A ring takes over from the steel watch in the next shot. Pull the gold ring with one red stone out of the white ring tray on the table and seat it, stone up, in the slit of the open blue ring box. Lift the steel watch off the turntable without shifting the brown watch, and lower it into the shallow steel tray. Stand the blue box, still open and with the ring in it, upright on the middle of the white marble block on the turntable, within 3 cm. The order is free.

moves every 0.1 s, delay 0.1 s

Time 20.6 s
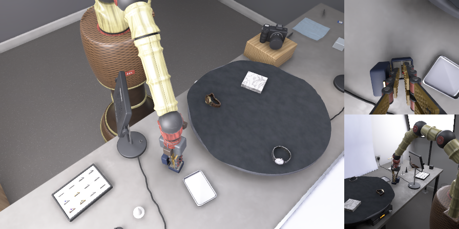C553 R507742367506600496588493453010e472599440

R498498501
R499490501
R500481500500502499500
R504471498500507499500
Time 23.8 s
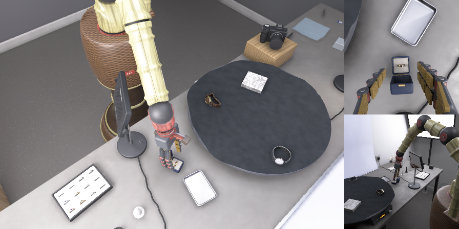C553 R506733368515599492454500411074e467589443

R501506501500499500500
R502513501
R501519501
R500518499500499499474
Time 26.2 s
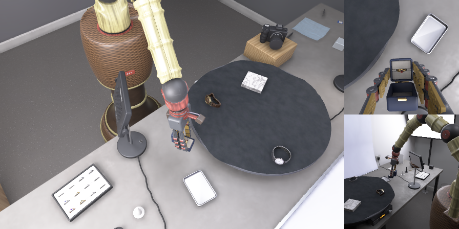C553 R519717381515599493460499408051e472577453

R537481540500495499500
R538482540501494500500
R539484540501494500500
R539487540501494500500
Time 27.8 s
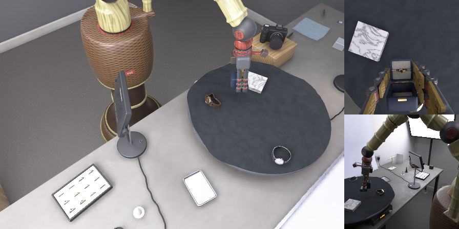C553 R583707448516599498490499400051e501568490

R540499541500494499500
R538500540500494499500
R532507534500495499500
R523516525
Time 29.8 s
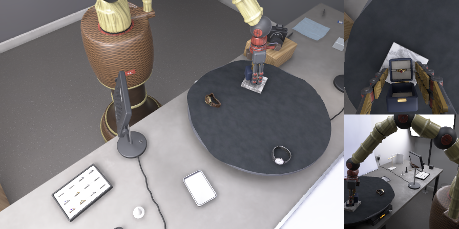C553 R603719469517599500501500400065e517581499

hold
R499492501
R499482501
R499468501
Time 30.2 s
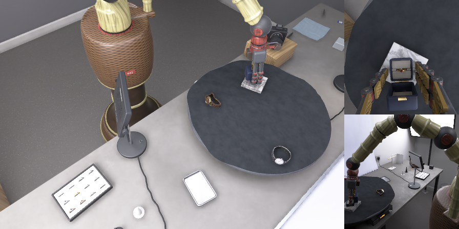C553 R603718469517599500501500400065e517580499

R498457500
R498456491500501497500
R499466476501502494500
R498482460501503491470
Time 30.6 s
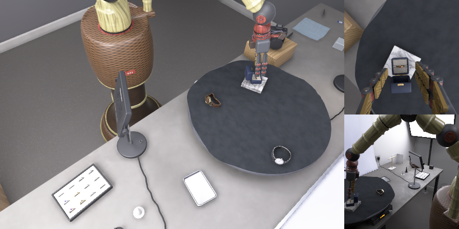C553 R603703467520598500500500400065e511572500

R499495448501504489500
R498502443501505489500
R498503442501505490500
R498502443500505491500
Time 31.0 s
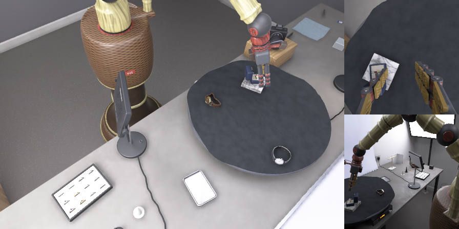C553 R604701443534594501494503400063e506574487

R498502443499505492500
R497503443499506494500
R497503443499506496500
R497503443498506497500
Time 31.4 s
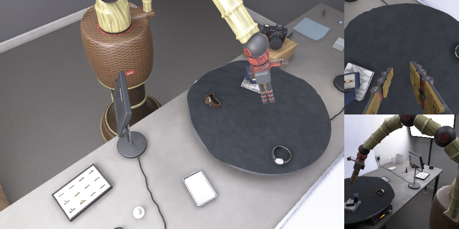C553 R604703420542591498487504401034e505582476

R498503442497506498500
R497502442496506498500
R497503443495506498500
R497502443494506498500
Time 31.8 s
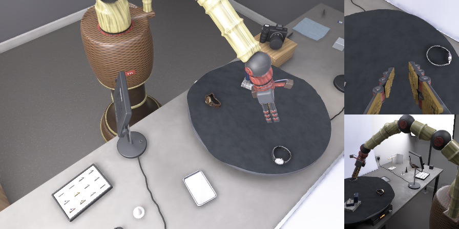C553 R605705399543590492480502402035e505590468

R497502443493507498500
R497502443492507498500
R497503444491507497500
R498506455492506497500
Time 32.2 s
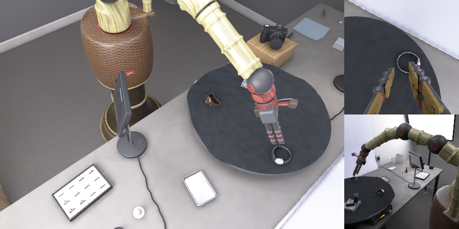C553 R605707375544588481471494404035e505602459

R498510472494504498500
R498511488
hold
hold
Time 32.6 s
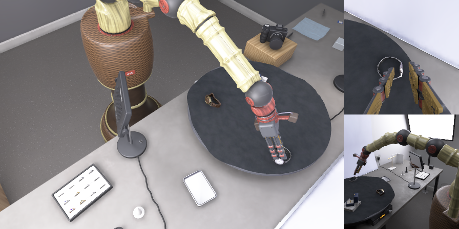C553 R605712364545585474467489406035e505612454

hold
hold
hold
hold
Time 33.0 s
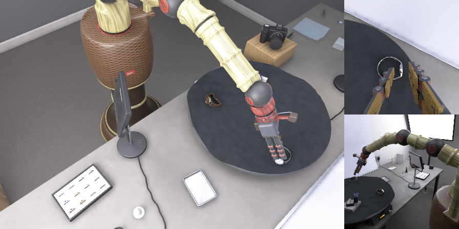C553 R605712364545585473467488406035e506612454

R501507500500502500500
R502515498500504499500
R502520498500504500500
R502516498500503500466
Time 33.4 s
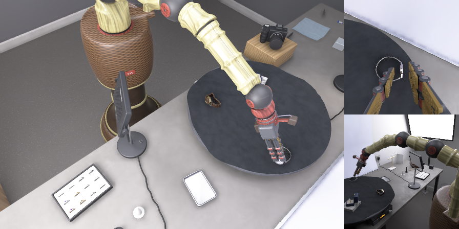C553 R606716363545585472464489407034e507616454

R502514499
R500512500499500499500
R499507500
hold
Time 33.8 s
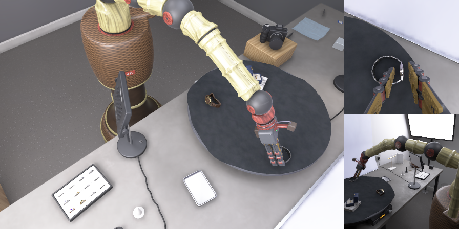C553 R607723363544585471462488408031e508623453

hold
hold
hold
hold
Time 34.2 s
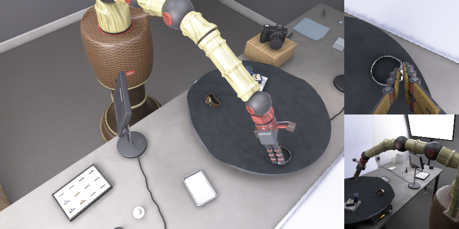C553 R607723362544585471462488408008e508623453

R498487502
R496477501501500500500
R487469499503501500500
R473472496506503500500
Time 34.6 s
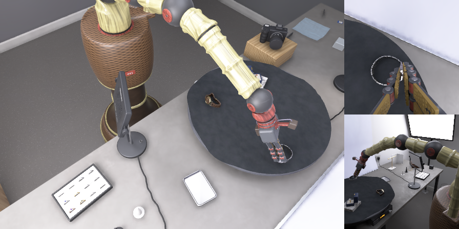C553 R606717362544585472462489408007e507618453

R458480492508505500500
R448488490510505500500
R443495489510506500500
R443496489510507499500
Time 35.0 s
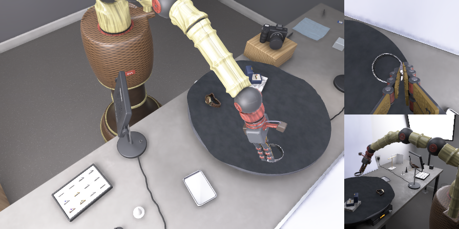C553 R590712358542588478456499410007e500610450

R443496489508507500500
R443496489505507500500
R443498489502508501500
R443500489500509501500
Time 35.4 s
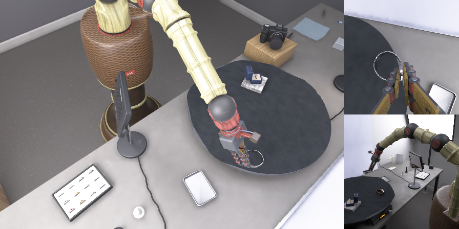C553 R568711353541589482447507415007e489602446

R444504489498509501500
R444506488496510501500
R444510488494510502500
R445511487492511502500
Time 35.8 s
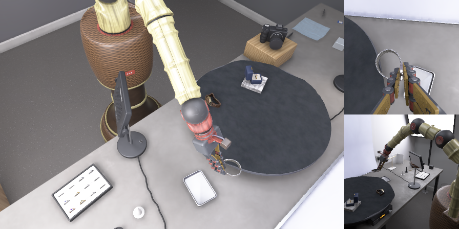C553 R545713347537589474436504423007e479595444

R447516488491511503500
R453520490490510503500
R468529494493506502500
R484535497496503501500
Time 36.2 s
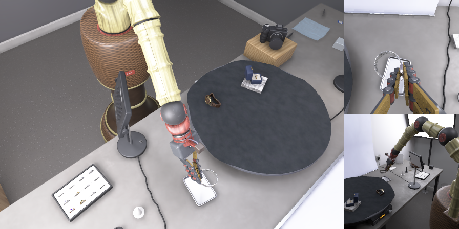C553 R526721341530586458427493433007e472591444

R494535499
R498527501
R499512501
hold
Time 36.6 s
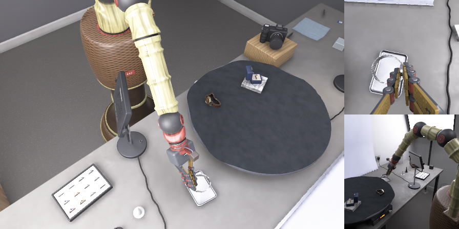C553 R524734341529585456426491434007e472601440

R498497501
hold
hold
R498505501
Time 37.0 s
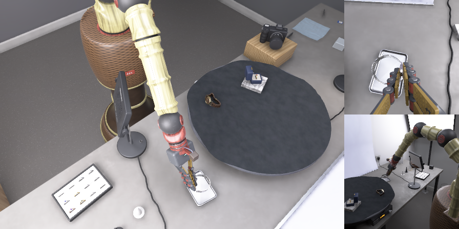C553 R523734341529585456426491434007e472601440

R498510501
R497513501
R498510500
R498510501
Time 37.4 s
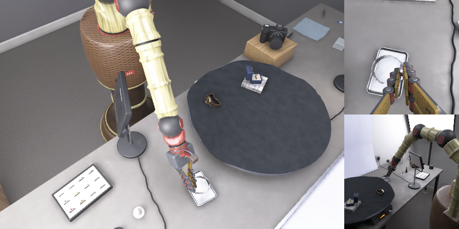C553 R523739340529585456426491434007e473604440

R498508502
R498505502
hold
hold
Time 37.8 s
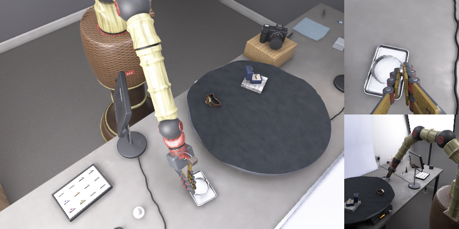C553 R523742340529585456426491434007e473607439

hold
R498498502500500500510
R499498502500500500508
R499498501
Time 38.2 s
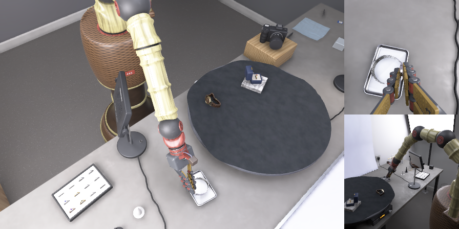C553 R523742341529585456426491434007e473607439

hold
hold
hold
hold
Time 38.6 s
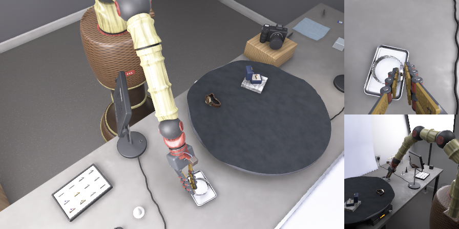C553 R523742340529585456426491434015e473607439

hold
R498493502
R497484503
R496472504
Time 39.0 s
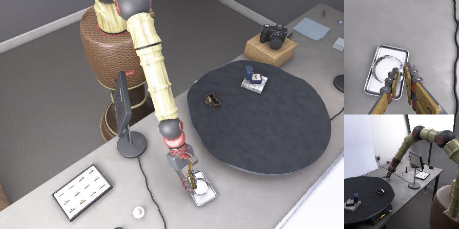C553 R523741341529585456426491434015e473607439

R496465506
R496460508500500500540
R496457511500500500540
R496455512500500500540
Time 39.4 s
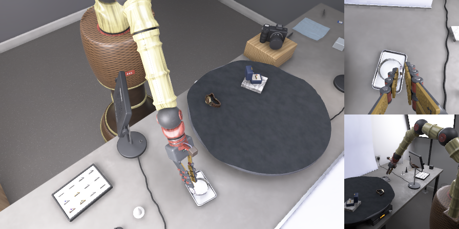C553 R522725343529585456425491434015e471592444

R496455513500500500540
R497459511500500500540
R497467509501500500540
R498479506501500500540
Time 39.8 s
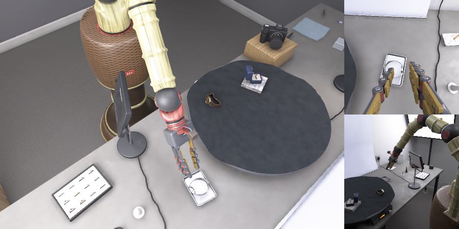C553 R521710347529585455425491434041e469581449

R498490502501500500540
R499497501500500500540
R499498500500500500540
R499498501500500500540
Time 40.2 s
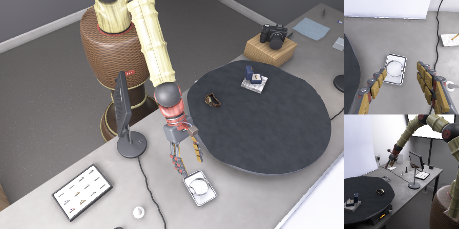C553 R521707348528585456425491434076e468578451

R498498501500500499540
R498498501500500499540
R498498501500500500534
hold
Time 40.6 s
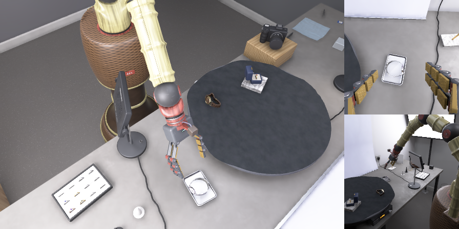C553 R521707348529585456425491434116e468578451

hold
hold
hold
hold
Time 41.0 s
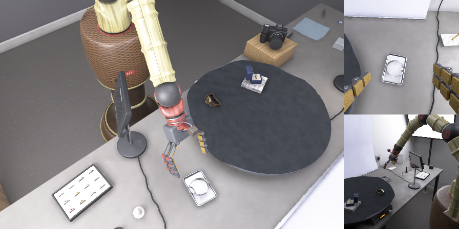C553 R521707348528585456425491434132e468578451

hold
hold
hold
hold
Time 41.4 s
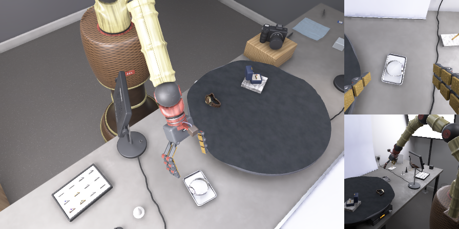C553 R521707348528585456425491434132e468578451

hold
hold
hold
hold
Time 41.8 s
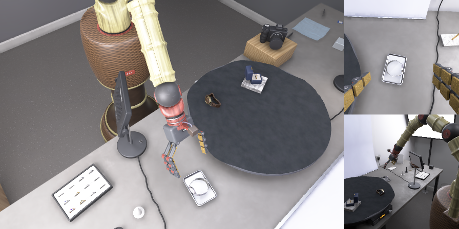C553 R521707348528585456425491434132e468578451

hold
hold
hold
hold
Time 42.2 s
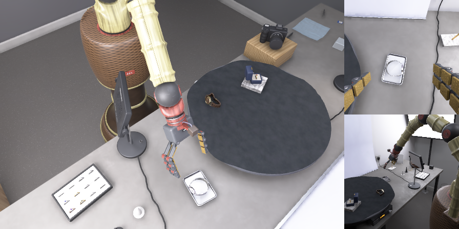C553 R521707348528585456425491434132e468578451

done
